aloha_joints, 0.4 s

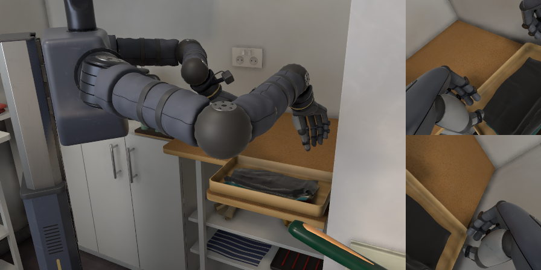R joints 76 67 -76 107 76 -56 -6, 560 -287 1013, 15 -17 -97, 71 70 -1, 14, tips 15 33 124, 21 62 125, 4 61 125, -13 62 122, -28 63 109. L joints 85 -4 -90 106 49 -106 130, 427 -135 1013, 8 -21 -97, -93 -36 1, 14, tips 15 -32 124, 21 -61 125, 4 -61 125, -13 -62 122, -28 -64 110. Torso joints 722. Base. Camera -18 -1061 1421, 32 87 -37, 93 -35 -3
[1.488, -0.075, -1.578, 1.844, 0.858, -1.849, 2.268, 0.14, 0.015, -0.032, 0.124, 0.021, -0.061, 0.125, 0.004, -0.061, 0.125, -0.013, -0.062, 0.122, -0.028, -0.064, 0.110, 1.327, 1.166, -1.319, 1.875, 1.327, -0.969, -0.110, 0.14, 0.015, 0.033, 0.124, 0.021, 0.062, 0.125, 0.004, 0.061, 0.125, -0.013, 0.062, 0.122, -0.028, 0.063, 0.109, 0.722, 0.000, 0.000, 0.000]

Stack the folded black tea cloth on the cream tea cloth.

[1.524, -0.039, -1.606, 1.877, 0.888, -1.823, 2.285, 0.70, 0.015, -0.003, 0.124, 0.021, -0.091, 0.125, 0.004, -0.091, 0.125, -0.012, -0.086, 0.122, -0.028, -0.091, 0.109, 1.330, 1.151, -1.321, 1.881, 1.315, -0.968, -0.086, 0.68, 0.015, 0.003, 0.124, 0.021, 0.091, 0.125, 0.004, 0.088, 0.125, -0.012, 0.086, 0.122, -0.029, 0.090, 0.109, 0.726, 0.000, 0.000, 0.000]
